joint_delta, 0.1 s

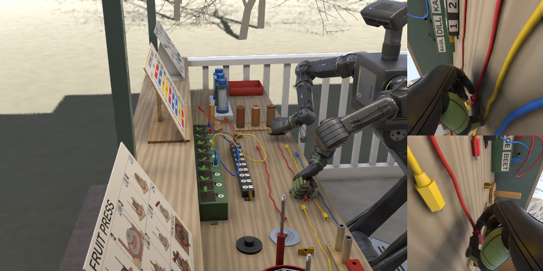R joints 63 58 -115 124 2 -101 72, 361 -366 22, 0 -74 -67, 100 -1 1, 2, tips 18 35 105, 18 58 108, 7 45 62, -10 43 55, -22 42 51. L joints 75 20 -131 114 31 -111 96, 370 217 2, 0 74 -67, -100 -1 -1, 8, tips 16 -31 106, 18 -64 108, 6 -43 74, -10 -40 66, -22 -39 60. Torso joints 403. Base. Camera 814 1607 886, -4 -92 -40, -100 5 -2

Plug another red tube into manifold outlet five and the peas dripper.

R501500500500501500499498t500506497i502491495m500499501r500500500l500500500 L495498497495500507499501t501503500i500504500m500500500r500500500l500500500
